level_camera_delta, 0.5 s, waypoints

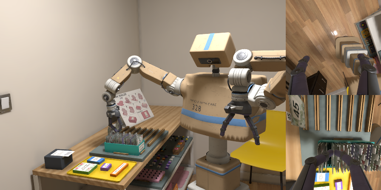R -189 516 1638, 14 98 11, 92 -9 -38, 0, tips 0 -7 145, 0 8 147. L 358 363 997, 0 100 0, -64 0 77, 126, tips 0 75 146, 0 -74 147. Base. Camera 659, -1 18 98, 100 5 0

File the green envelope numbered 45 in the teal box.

R460473569502499500514t500492500i500507500 L500500500500500500500 B500500500
